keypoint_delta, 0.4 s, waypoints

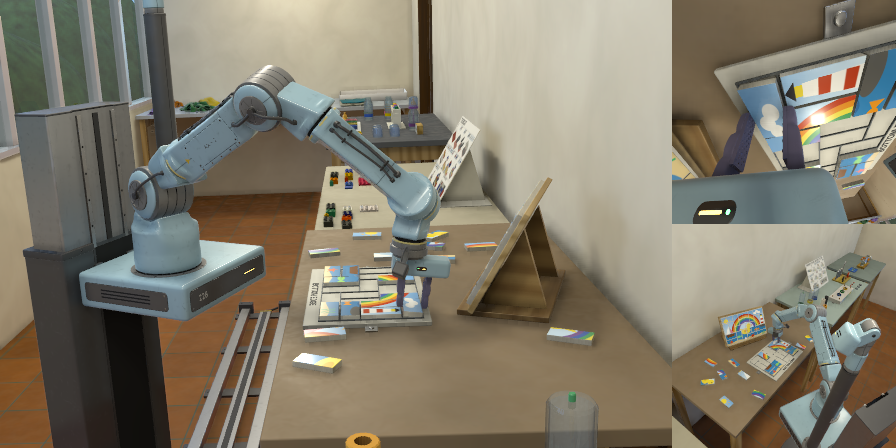R 104 499 1364, -12 99 0, -99 -12 1, 34. Base. Camera 532, -1 25 97, 100 4 0

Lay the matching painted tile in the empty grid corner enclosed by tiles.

R500501500510501500490499499 B500500500
